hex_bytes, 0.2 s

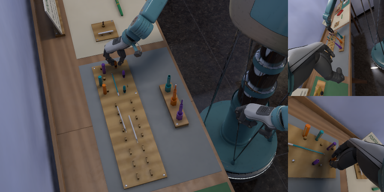R -114 1061 909, 0 100 0, -99 0 14, 13, tips 15 32 124, 21 58 126, 4 60 125. L 321 892 507, 0 100 0, 78 0 -62, 29, tips 16 -17 107, 16 -77 108, 6 -44 75. Base. Camera 1097, 0 82 57, 100 0 0

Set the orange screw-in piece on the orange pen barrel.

800800800800800800F1E8018188008007DB8018007E1801800800800800800800B24800800800800800800800800800800800800
